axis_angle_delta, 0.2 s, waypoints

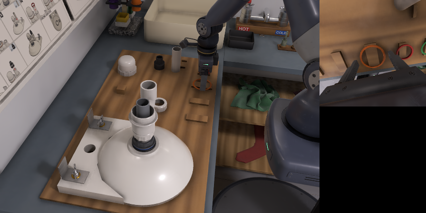R 392 -242 799, 0 -1 -100, 12 -99 1, 83. Base. Camera 364 744 1494, 14 -75 -65, -98 -21 2

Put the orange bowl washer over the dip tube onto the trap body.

position: 0.0 0.0 -1.0; rotation: 0.30 -0.86 -0.42 0.3
base: 0.0 0.0 0.0
